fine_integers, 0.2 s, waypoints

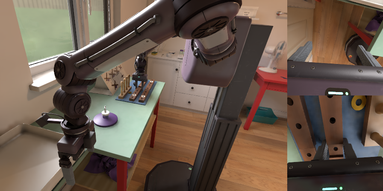R 404 -401 22, 0 0 -100, 100 -9 0, 36. L 424 463 156, 0 0 -100, 0 -100 0, 110. Base. Camera 212 782 568, 11 -89 -45, -98 -16 7
40414,-40088,2150,-23138,-21229,-10,3583,42358,46269,15575,31405,-6,-34,11000,0,0,0

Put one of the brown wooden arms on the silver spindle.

40521,-39145,6445,-23307,-21059,-37,2584,42364,46245,15580,31408,-10,-15,11000,-1,3,-1
